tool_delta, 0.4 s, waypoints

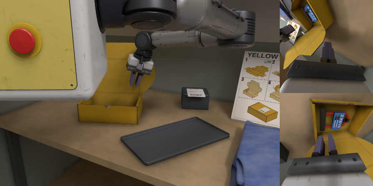R -23 259 929, -29 95 10, -95 -27 -15, 14. L -321 250 1058, 70 71 -8, -46 54 71, 0. Base. Camera 417, 0 31 95, 100 1 0

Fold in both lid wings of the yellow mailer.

R488432466475490479487 L497499503 B500500500
